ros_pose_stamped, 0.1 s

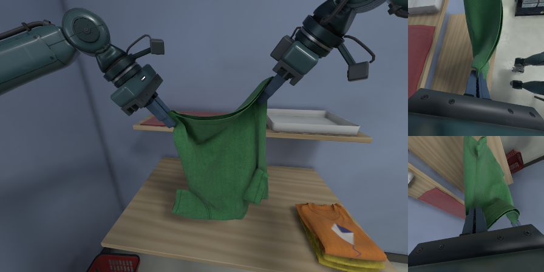R 502 -70 1310, 40 44 -80, -89 41 -22, 3. L 467 143 1255, 28 -52 -81, -94 2 -34, 3. Base. Head 8 24. Camera 121 13 1377, 90 13 -41, 14 -99 0
right_pose: {position: {x: 0.5017, y: -0.0704, z: 1.3103}, orientation: {x: -0.540, y: 0.780, z: 0.071, w: 0.307}}
right_gripper: {position: 0.0026}
left_pose: {position: {x: 0.4665, y: 0.1428, z: 1.2554}, orientation: {x: 0.633, y: -0.710, z: 0.301, w: 0.069}}
left_gripper: {position: 0.0027}
base: {forward: 0.0000, left: 0.0000, turn_left: 0.000}
head: {pan: 0.138, tilt: 0.420}

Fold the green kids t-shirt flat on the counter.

right_pose: {position: {x: 0.4997, y: -0.0755, z: 1.3046}, orientation: {x: -0.594, y: 0.749, z: 0.046, w: 0.291}}
right_gripper: {position: 0.0017}
left_pose: {position: {x: 0.4750, y: 0.1465, z: 1.2687}, orientation: {x: 0.642, y: -0.711, z: 0.281, w: 0.053}}
left_gripper: {position: 0.0000}
base: {forward: -0.0001, left: 0.0001, turn_left: 0.000}
head: {pan: 0.138, tilt: 0.421}
